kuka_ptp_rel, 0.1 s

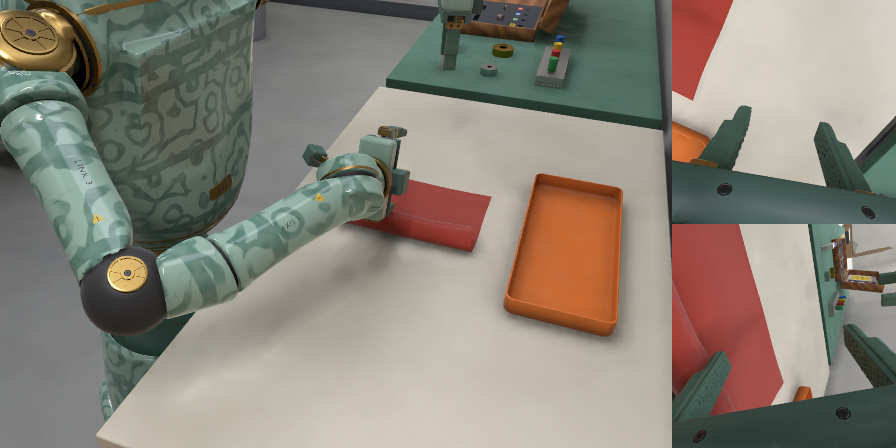R joints 66 29 -74 105 -89 45 -147, 428 81 87, -10 92 -39, -4 39 92, 106. L joints 141 66 -122 117 142 -108 104, 421 327 185, -1 0 -100, -39 92 1, 60. Torso joints 276. Base. Camera 739 -704 591, -37 72 -59, 89 46 0

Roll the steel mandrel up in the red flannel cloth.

R: PTP_REL {A1 0.20, A2 -1.58, A3 -0.61, A4 -0.68, A5 -1.18, A6 -0.74, A7 1.49}
R: GRIP(109.3)
L: PTP_REL {A1 0.07, A2 0.03, A3 0.00, A4 0.07, A5 0.04, A6 -0.04, A7 0.07}
